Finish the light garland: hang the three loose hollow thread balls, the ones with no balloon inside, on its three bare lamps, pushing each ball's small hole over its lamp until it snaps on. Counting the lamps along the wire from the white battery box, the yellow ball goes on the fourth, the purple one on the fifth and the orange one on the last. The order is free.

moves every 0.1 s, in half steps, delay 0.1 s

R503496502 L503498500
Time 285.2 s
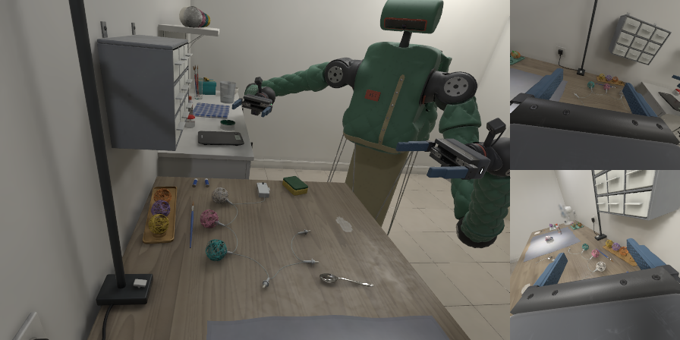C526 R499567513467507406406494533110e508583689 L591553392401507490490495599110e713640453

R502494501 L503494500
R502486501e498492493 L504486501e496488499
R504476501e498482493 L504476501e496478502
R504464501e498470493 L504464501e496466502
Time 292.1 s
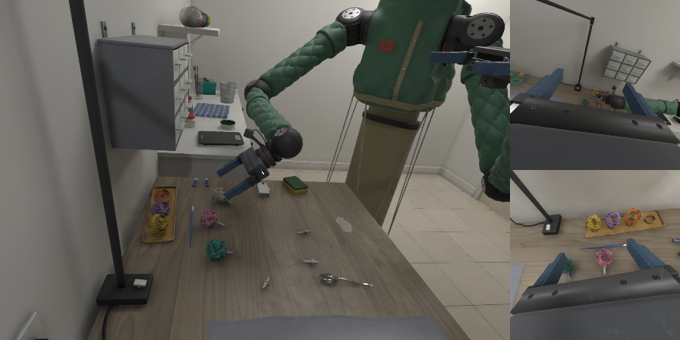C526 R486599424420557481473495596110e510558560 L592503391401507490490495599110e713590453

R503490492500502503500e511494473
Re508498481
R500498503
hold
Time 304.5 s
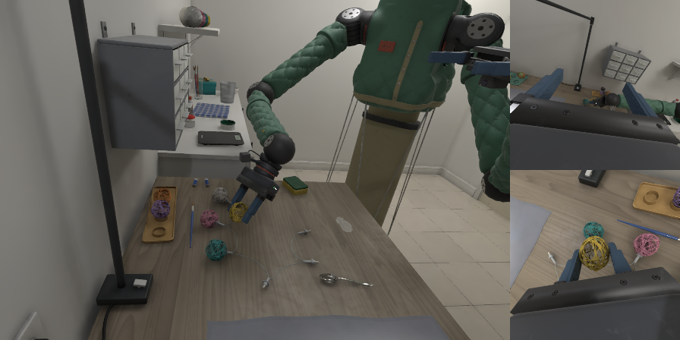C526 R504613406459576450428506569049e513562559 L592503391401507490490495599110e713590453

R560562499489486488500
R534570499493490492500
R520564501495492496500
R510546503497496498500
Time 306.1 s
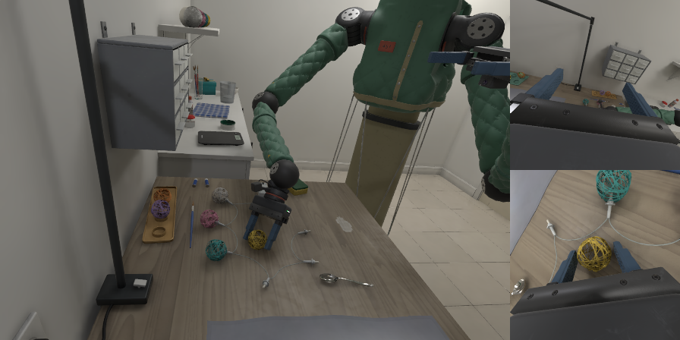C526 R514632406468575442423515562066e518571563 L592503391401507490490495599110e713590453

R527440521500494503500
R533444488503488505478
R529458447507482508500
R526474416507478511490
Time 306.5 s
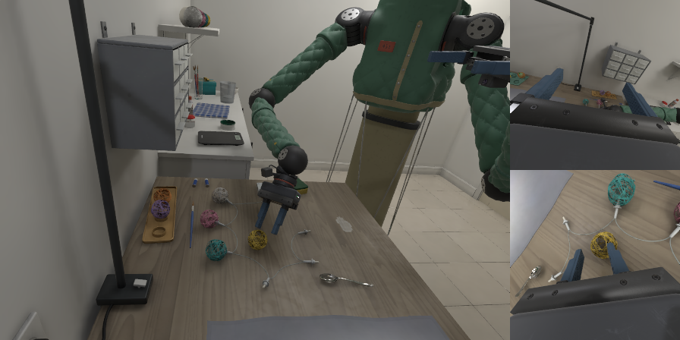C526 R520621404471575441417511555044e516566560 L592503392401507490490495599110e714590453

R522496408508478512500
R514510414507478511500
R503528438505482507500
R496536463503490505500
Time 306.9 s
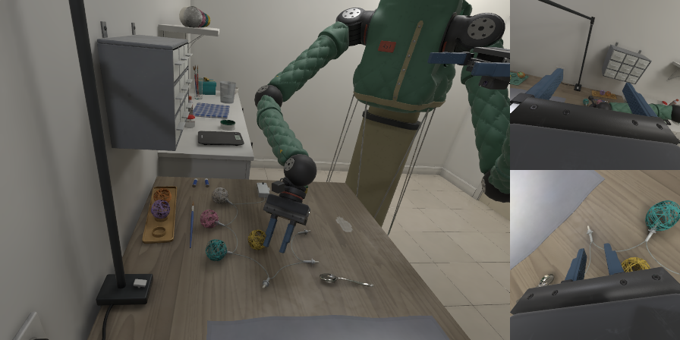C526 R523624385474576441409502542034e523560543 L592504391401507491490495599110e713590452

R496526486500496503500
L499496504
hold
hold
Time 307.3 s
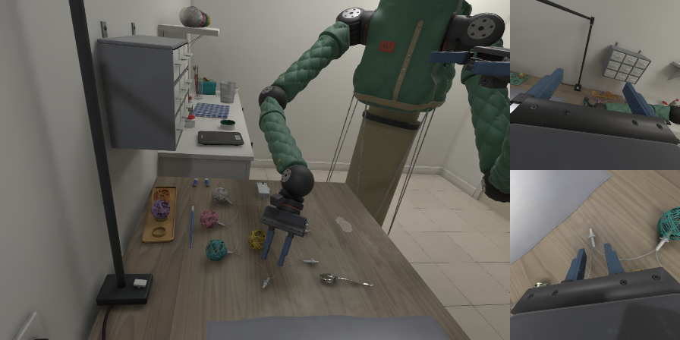C526 R523628383474576441408500540034e525560540 L592503391401507490490495599110e713590453

hold
hold
R499514489500498500491
R496530479 L501496506
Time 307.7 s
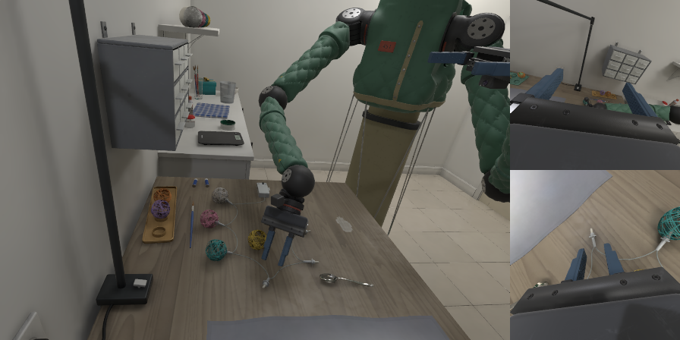C526 R523629382475576440408500539034e526560539 L592503391401507490490495599110e713590452

R496530479502500501500
R497524485
R494518488
R493516492
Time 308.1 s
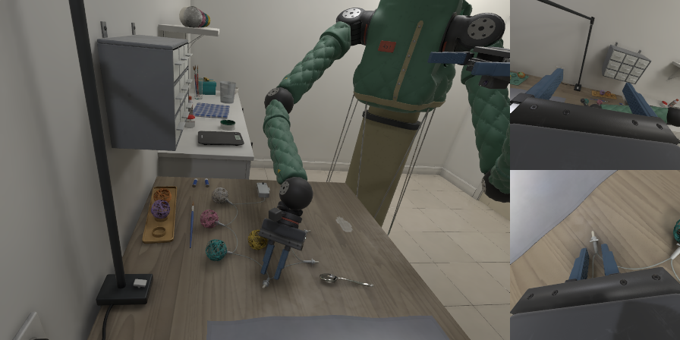C526 R522636377475577441408500539025e532560533 L592503391401507491490495599110e714590453

R497508498 L499496504
hold
hold
R496504502500500500476
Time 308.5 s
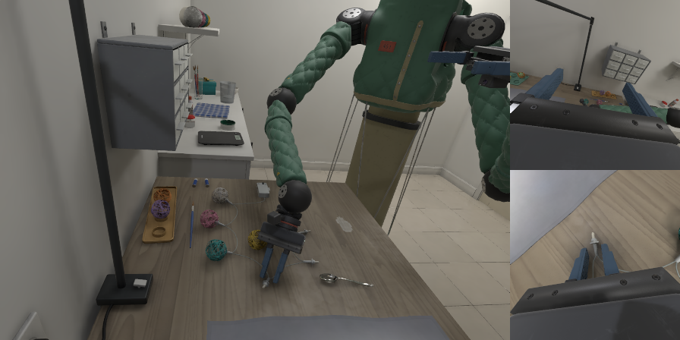C526 R521636377475576441408500539025e533560532 L592503391401507490490495599110e713590453

hold
hold
R499504502
hold
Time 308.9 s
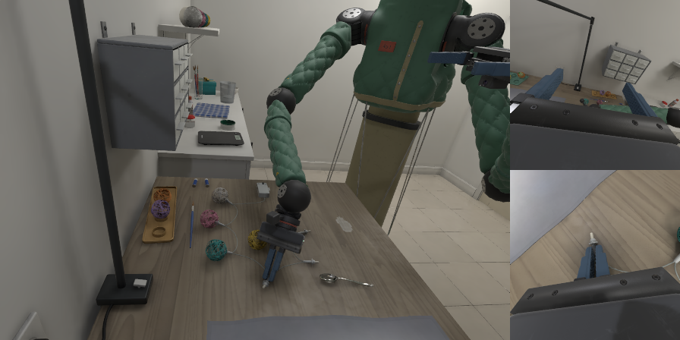C526 R521636377475576441408500539005e533560532 L592503391401507490490495599110e713590453

R502504501
hold
hold
hold
hold
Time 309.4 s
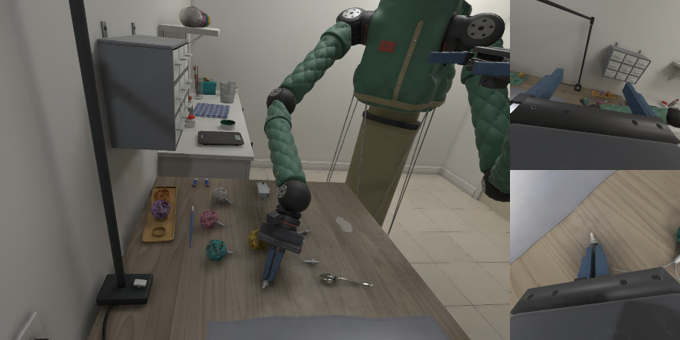C526 R521636377474576441408500539005e533560532 L592503391401507490490495599110e713590453

R502490501502506491500
R503474502505510484500
R502464507505514478500
R500466516504516475500
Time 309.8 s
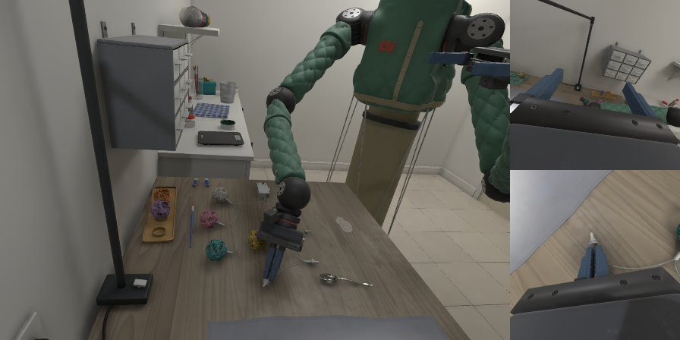C526 R521633376479580444411508545005e532558532 L592504391401507490490495599110e713590452

R499472524507518472500
R496476528508518471500
R496480528506520469500
R497480526506520469500
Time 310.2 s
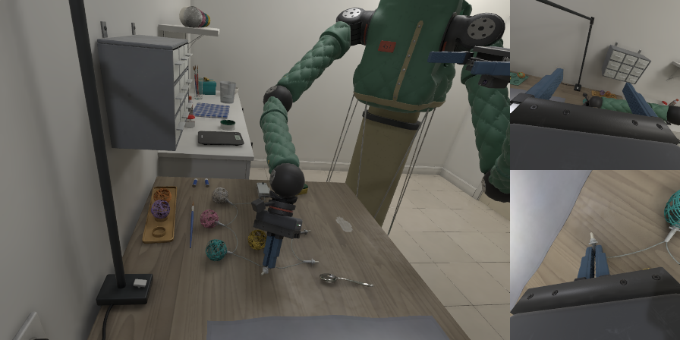C526 R520628382489586451422524558005e529558534 L592503392401507490490495599110e713590453

R496478528506520469500
R496478528508520471500
R496480528508520471500
R497478526506520469500
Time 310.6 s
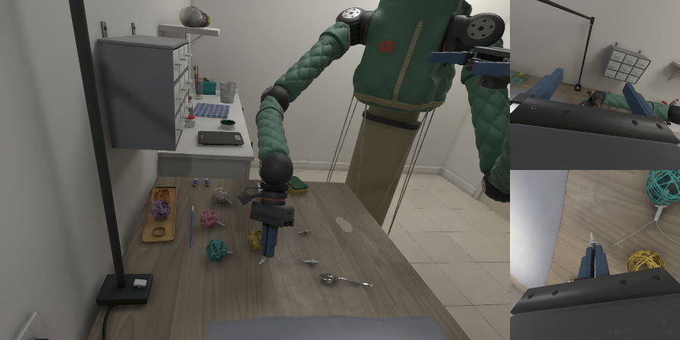C526 R520624387502590456439536571005e527559537 L592503391401507490490495599110e714590453

R496478528506520469500
R496480528506518469500
R496482525506518469500
R495482522508520471500
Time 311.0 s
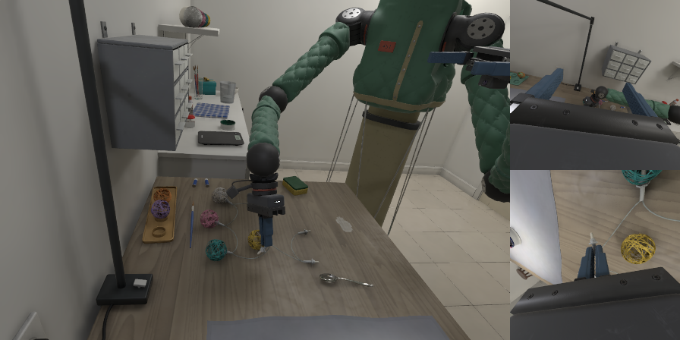C526 R519621392517590459459544580005e525561541 L592503391401507490490495599110e714590453

R495482519508520471500
R496484518506520469500
R498486516506520469500
R498488516506520469500
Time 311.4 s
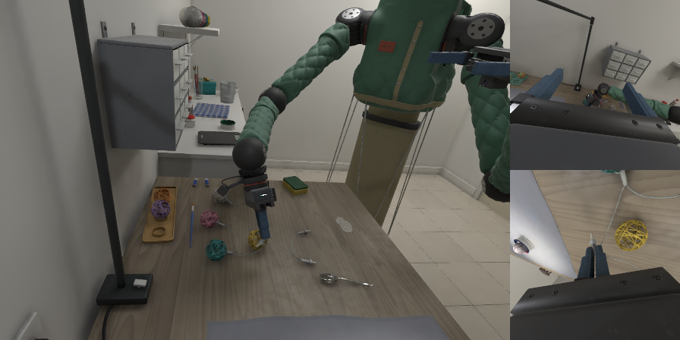C526 R518617395533586461485546588005e525562542 L592503391401507490490495599110e714590453

R498488516506520469500
R496488515506520469500
R496486512506520469500
R496488515506520469500
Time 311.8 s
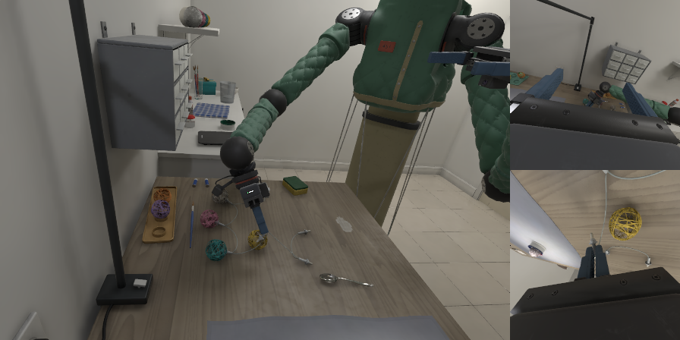C526 R517616398544580459507542590005e526564543 L592503391401507490490495599110e714590453

R496488515507520472500
R495488516508520471500
R496490515506518469500
R496492515505520471500
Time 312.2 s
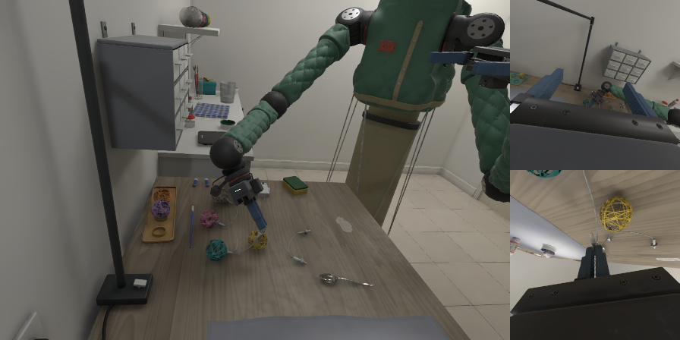C526 R516614400555571456529533590005e527567545 L592503391401507490490495599110e714590453

R495494516506520469500
R495496519506520469500
R496496518506520469500
R494496518506520469500
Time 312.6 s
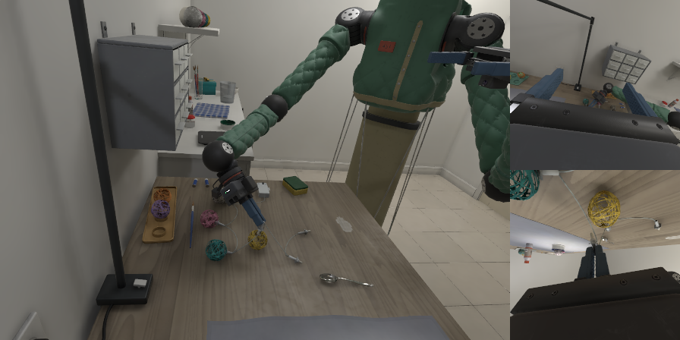C526 R515614403563560450548520585005e528571549 L592503391401507490490495599110e714590453

R494498518506520469500
R495498516507520472500
R496498515506516474500
R497498513503514480500
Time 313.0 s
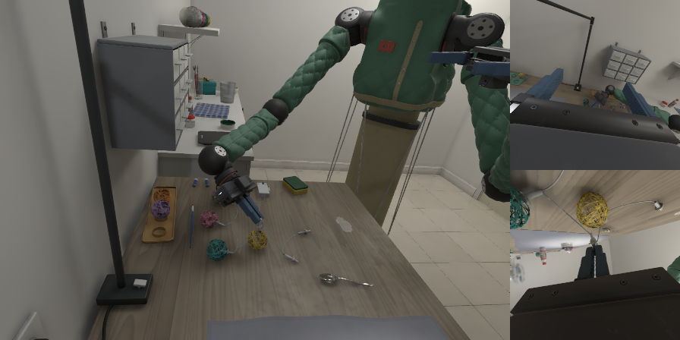C526 R514614406567549444562504578005e530576553 L592503391401507490490495599110e714590453

R499496507502508488500
hold
R499494502
hold
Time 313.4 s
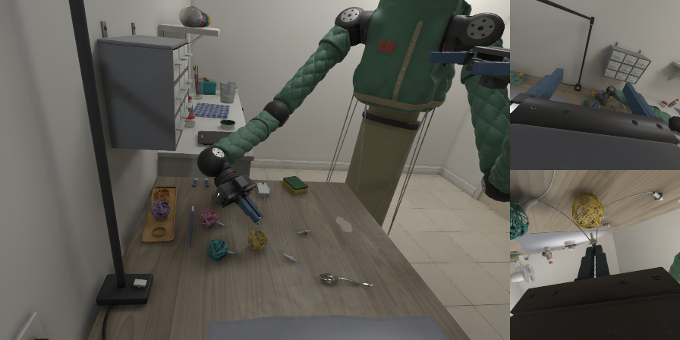C526 R514614407567546442565500576005e531577554 L592503391401507490490495599110e714590453

hold
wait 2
R502512504
R501526506e503488477
R501532506
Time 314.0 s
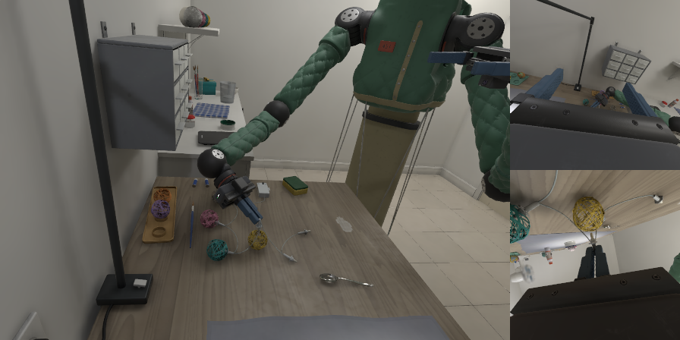C526 R514617407568546442565500576005e532577553 L592503391401507490490495599110e714590453

R499526504
R504516501
R504508501
R503508505
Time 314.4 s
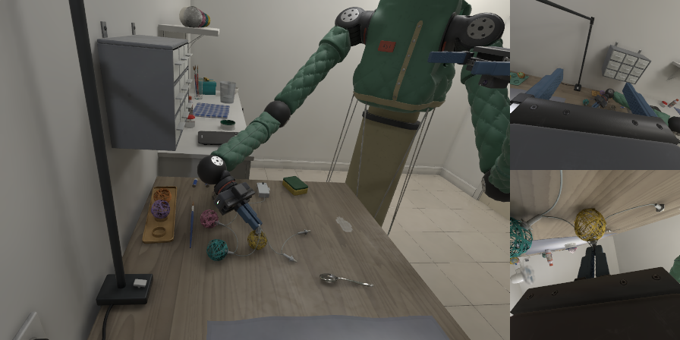C526 R514620407568545442565500576005e532577552 L592503392401507490490495599110e714590453

R500508510
R497508510
R494508508503500502500
R494506501
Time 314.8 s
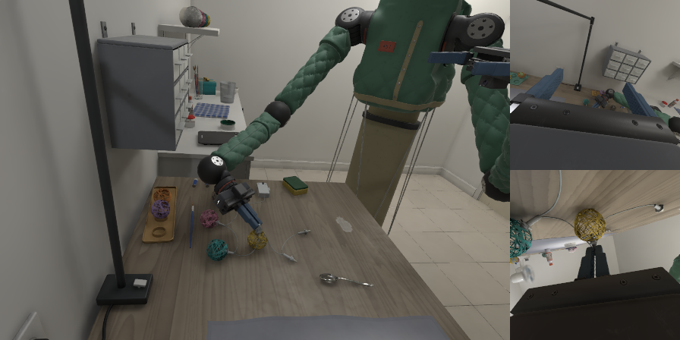C526 R514620408568544441565501576005e532577553 L592503391401507490490495599110e714590453

R500506497
R504506501
R505506507
R504498508
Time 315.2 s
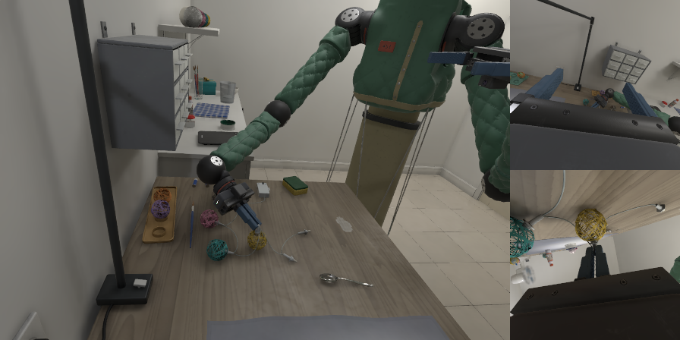C526 R514620407568545442565500576005e532577552 L592503391401507491490495599110e713590452

R502490507
R502480504
R500474503
hold
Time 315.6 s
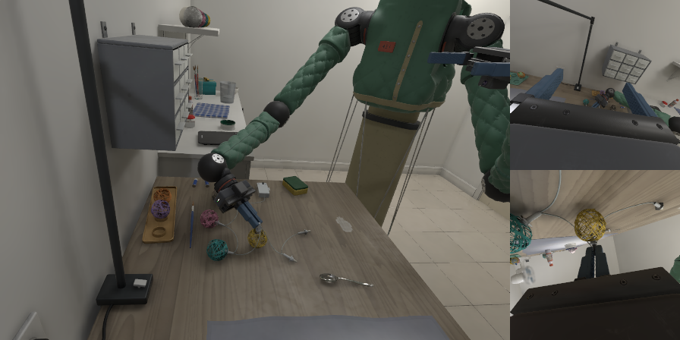C526 R514618407567546442565500576005e531577554 L592503391401507490490495599110e714590452

R500490503
hold
R500496503
hold
hold
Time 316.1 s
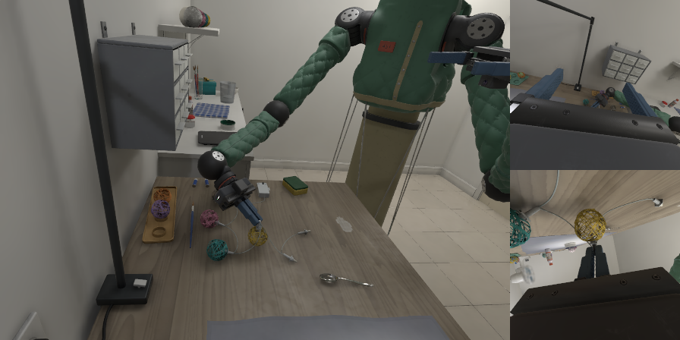C526 R514617407567546442565500576005e531577554 L592503391401507490490495599110e714590452

R504496498497494510500
R508496493495488522500
R513494490495486529500
R513496490492484532500
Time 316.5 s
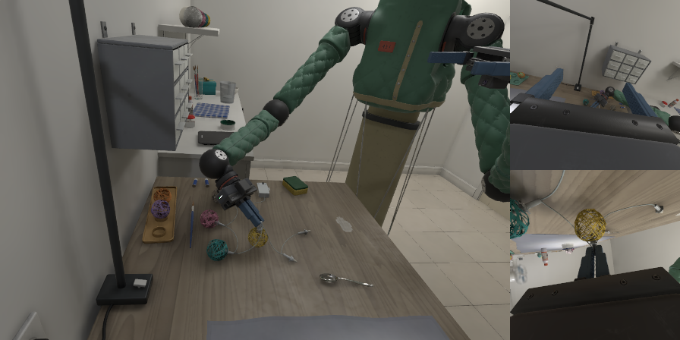C526 R515617406564553445559511580005e530575552 L592503391401507490490495599110e714590453

R513496490491482534500
R512496489492484532500
R512500492492484532500
R512500492494482533500
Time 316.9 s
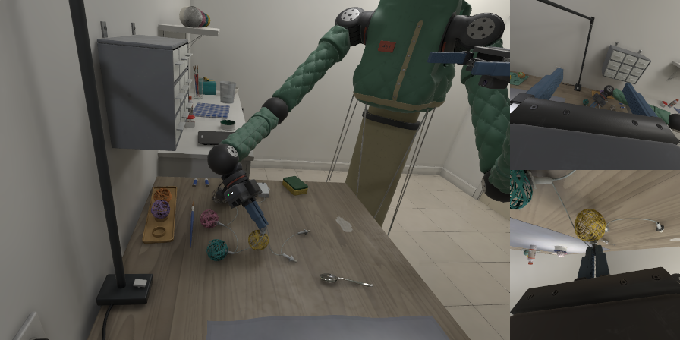C526 R518617403556565450543529585005e529573551 L592503391401507490490495599110e714590453

R510500490494482533500
R510500490492484532500
R510500490491484534500
R509502492491484534500
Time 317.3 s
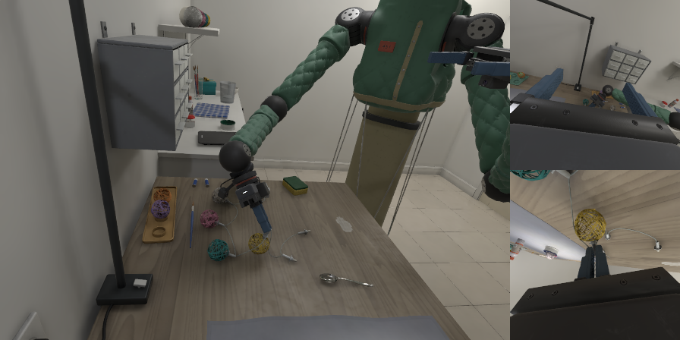C526 R521618400545576452523542588005e527571550 L592503391401507490490495599110e714590453

R509502492492484532500e498482480
R507504491492482532500
R507504488492482532500
R507506488492484532500
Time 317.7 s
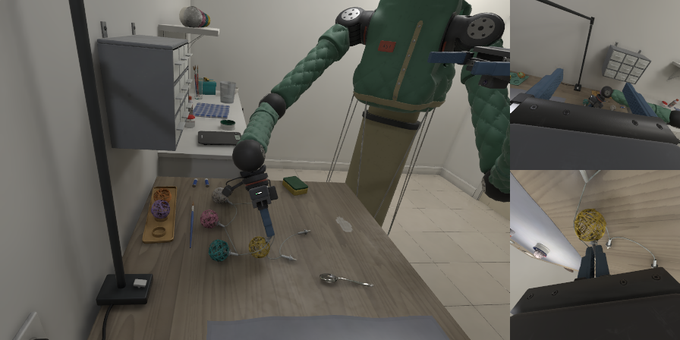C526 R522619397531582453499550587005e526569549 L592503391401507490490495599110e714590453

R506506487491484534500
R506506487491482534500
R507506485492482532500
R504508485492484532500
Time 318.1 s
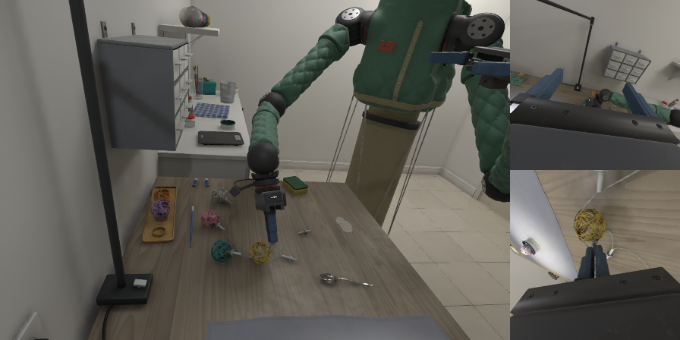C526 R524622394517586451476552582005e526567547 L592503391401507490490495599110e714590453

R502508484491484534500
R501508483491484534500
R501508483494482533500
R500508484494484533500
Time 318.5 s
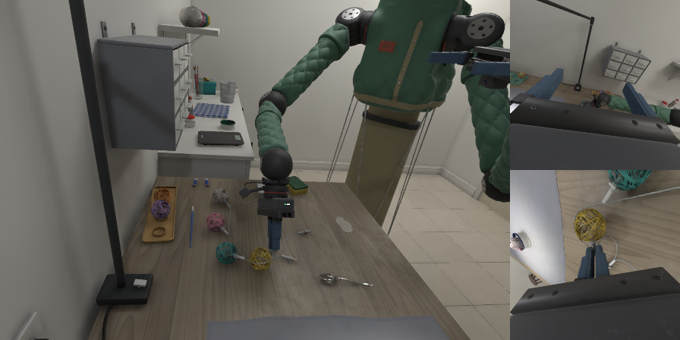C526 R524624389501585447453547574005e526566545 L592503391401507490490495599110e714590453

R500508484492484532500
R499508482492482532500
R498508480491482534500
R498506480491484534500
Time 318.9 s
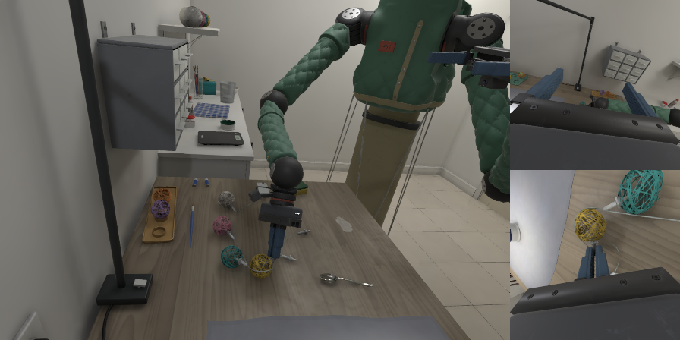C526 R524627385488581442433537565005e527565543 L592503391401507490490495599110e714590453

R497508482491484534500
R497506482492482532500
R495508483492482532500
R494506482492484532500
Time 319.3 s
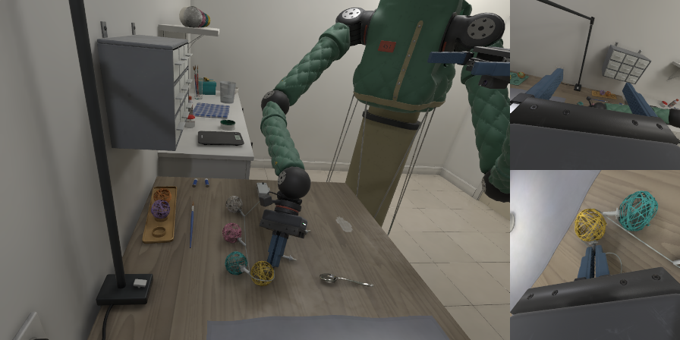C526 R523629380477572435418521553005e528564541 L592503391401507490490495599110e714590453

R495506483492486529500
R496506486493486525500
R496506492495490519500
R497504498497494513500
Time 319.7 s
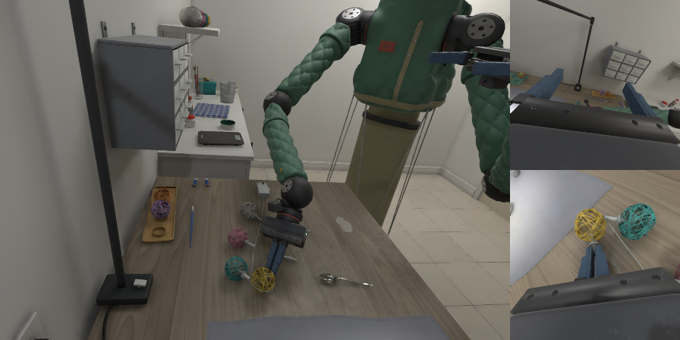C526 R522631376470564429411507544005e530564539 L592503391401507490490495599110e714590453

R499506502498496509500
R498506503497496508500
R498506503497496508500
R496506505498496509519
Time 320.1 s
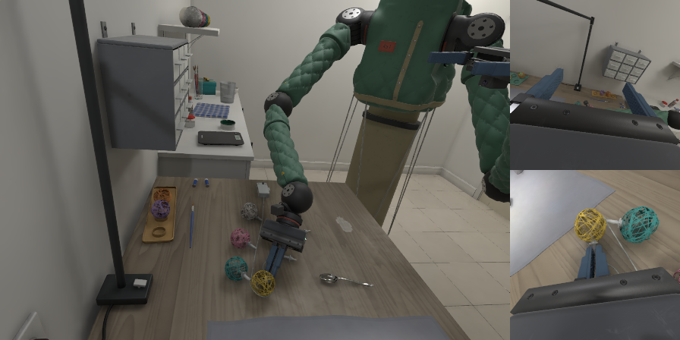C526 R521633376468561427409502541005e531565539 L592503391401507490490495599110e714590453

R499504504
hold
hold
hold
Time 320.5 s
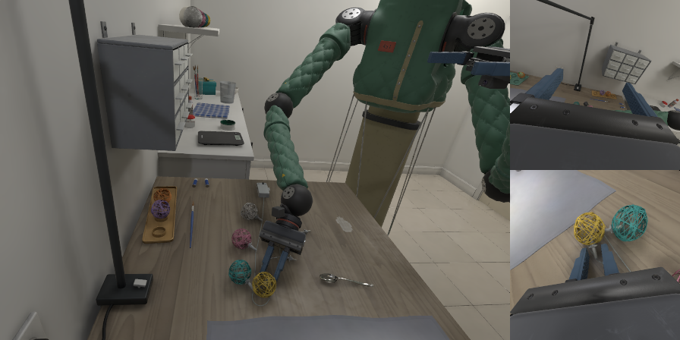C526 R521634376468560427408500540024e532566539 L592503391401507490490495599110e714590453

hold
hold
hold
R501464511498504499500
R500432523498510499507
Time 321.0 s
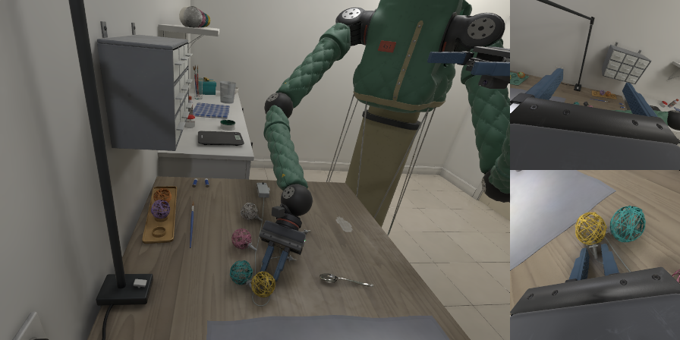C526 R521634377468560427409500541024e530566540 L592503391401507490490495599110e714590453

R482418539498518499500
R460424550497526498518
R436440559497532498500
R421458560497534498528
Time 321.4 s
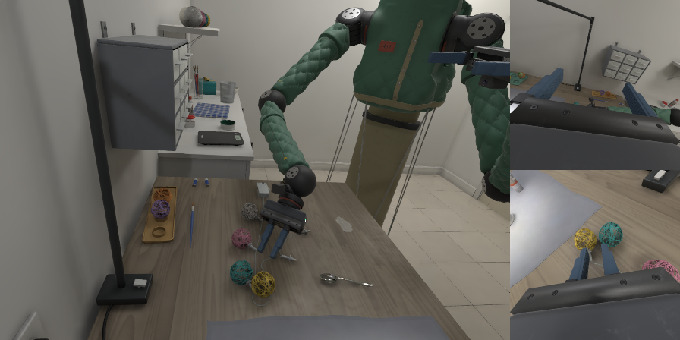C526 R515618385457559432416502554024e523565549 L592503391401507490490495599110e714590453

R413466561497534498500
R415468562497534498533
R415474565497536498500
R412478568495538496504
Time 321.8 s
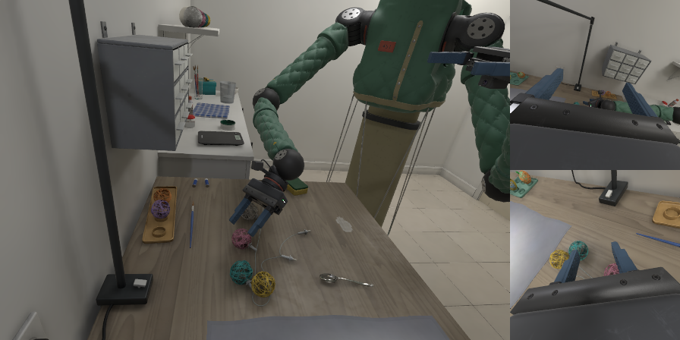C526 R497611398443559443433505574060e518565557 L592503391401507490490495599110e714590453

R418486568497536498500
R420490569497536498500
R425498568497536498500
R423504571498538496500
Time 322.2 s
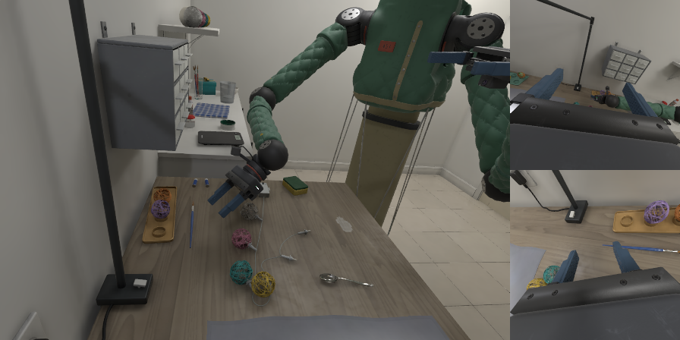C526 R479609413431559459455509589064e515566563 L592503391401507490490495599110e714590453

R427508570498536496500
R428512568497536498500
R427522560497534498500
R426530548497532498500
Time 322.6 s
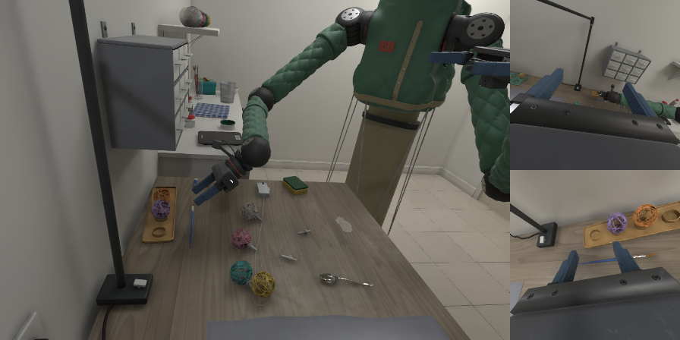C526 R463612427424561478481512598064e514567566 L592503391401507490490495599110e714590453

R435534527498526499500
R450534511498518499500
R475520503498510499500
R493502502
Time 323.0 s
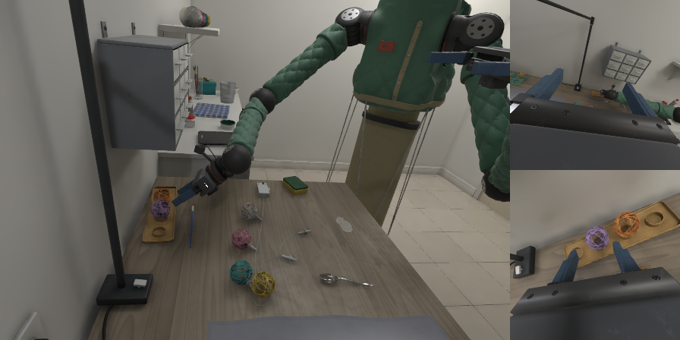C526 R450620432422562490498513599064e517567561 L592504391401507490490495599110e714590453

hold
hold
R500498503
hold
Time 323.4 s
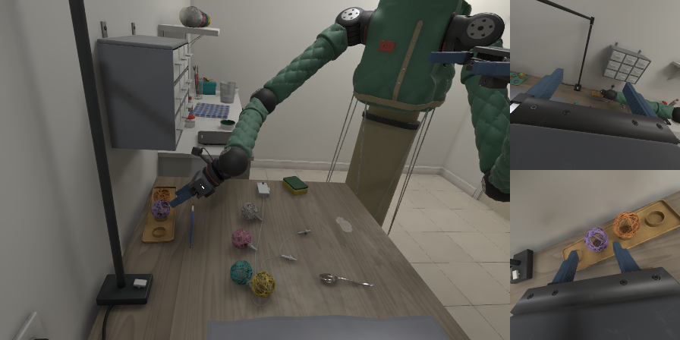C526 R449620432422562491499514599064e516567561 L592503391401507490490495599110e714590453

hold
R500500500
hold
hold
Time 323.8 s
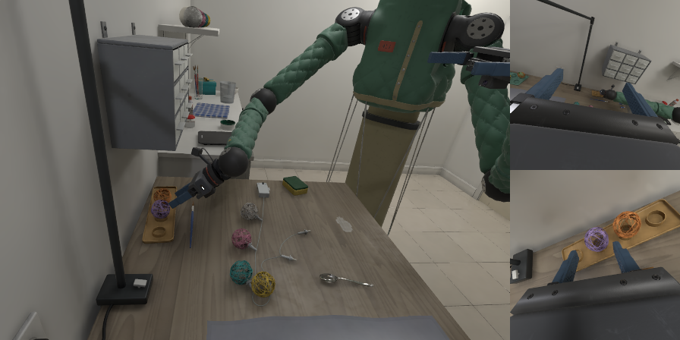C526 R449621431422562491499513599064e517567560 L592503391401507490490495599110e714590453

hold
R487508507492504494500
R471520508486508489500
R462528506487506490500
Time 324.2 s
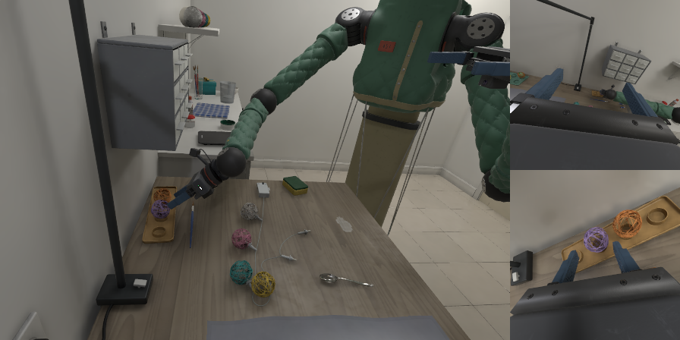C526 R446623432424565490502518598064e517567560 L592503391401507490490495599110e714590453

R462530500
R461530497
R467526497
R479516501
